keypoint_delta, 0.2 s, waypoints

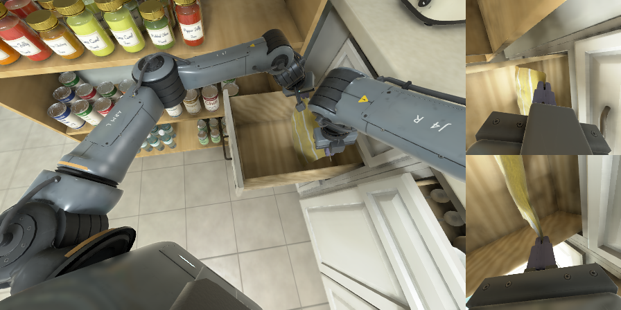R 322 479 201, 39 92 -8, 92 -39 1, 2. L 283 480 442, 61 74 28, 79 -57 -22, 2. Base. Head 31 69. Camera 1185, 0 93 36, 100 0 0

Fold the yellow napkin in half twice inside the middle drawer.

R502511501508497499499500499 L503511500498502501505497499 B500500500
